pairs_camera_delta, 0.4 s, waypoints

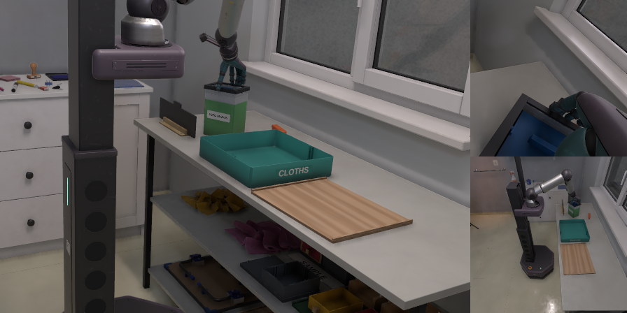R -32 -268 2304, -20 90 39, 47 -26 84, 96, tips 15 -14 122, 21 106 124, 4 106 125, -13 105 121, -28 100 105. Base. Camera 660, 7 -95 -31

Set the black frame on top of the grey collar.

position x=+0 y=+1 z=+1 rotation rx=+0.2 ry=+0.0 rz=-0.2 thumb thumb_x=+0 thumb_y=-7 thumb_z=-4 index index_x=+0 index_y=+8 index_z=-5 middle middle_x=+0 middle_y=+7 middle_z=-3 ring ring_x=+0 ring_y=+8 ring_z=-3 little little_x=+0 little_y=+7 little_z=-4 | base forward=+0 left=+0 turn_left=+0.0
